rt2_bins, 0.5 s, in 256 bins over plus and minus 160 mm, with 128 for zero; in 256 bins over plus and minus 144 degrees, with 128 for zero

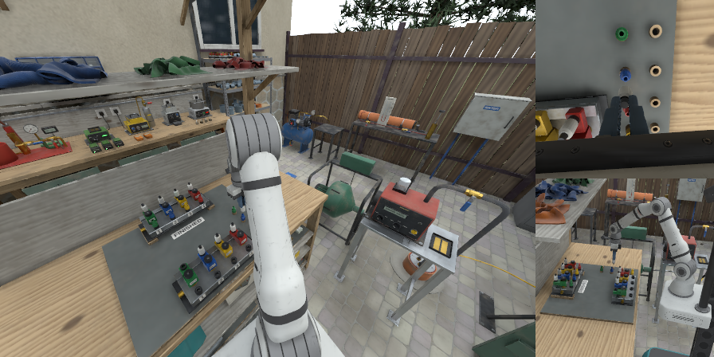R 556 -173 145, 1 -1 -100, 17 -99 1, 10. Base. Camera -6 98 728, 65 -49 -58, -60 -80 0

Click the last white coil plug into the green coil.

0 99 212 159 128 128 128 255 128 128 128
